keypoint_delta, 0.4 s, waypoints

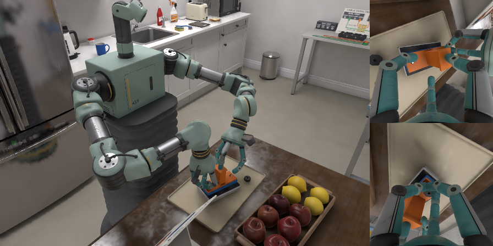R 72 729 710, 14 99 3, -67 7 74, 7, tips 0 -14 144, 7 -8 140, 7 6 136. L 144 695 769, -33 77 -54, -44 -64 -64, 64, tips 0 40 147, 35 -20 147, -34 -20 147. Base. Camera 798, 0 55 84, 100 1 0

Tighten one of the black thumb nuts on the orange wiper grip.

R505497504515500507481502512t500487501i514514504m480510506 L497508497503509507500499504t500499501i500500500m500500500 B500500500
